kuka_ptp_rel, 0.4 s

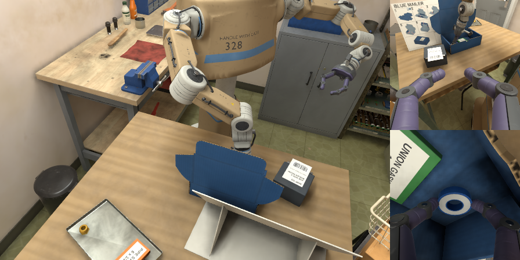R joints 80 25 -112 80 -53 -22 60, 485 -236 22, 32 -3 -95, 10 99 0, 47, tips 0 -32 146, 0 32 147. L joints 53 76 -67 108 -28 38 145, 377 231 254, 20 -92 -34, -98 -21 0, 28, tips 0 22 146, 0 -23 146. Torso joints 655. Base. Camera 915 -735 887, -62 39 -68, 50 86 4

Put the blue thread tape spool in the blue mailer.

R: PTP_REL {A1 -0.07, A2 0.48, A3 -0.07, A4 0.45, A5 0.18, A6 -0.19, A7 -0.12}
R: GRIP(33.1)
R: SET_thumb({thumb_x 0.0, thumb_y -13.2, thumb_z 3.1})
R: SET_index({index_x 0.0, index_y 19.1, index_z 5.1})
L: GRIP(28.1)
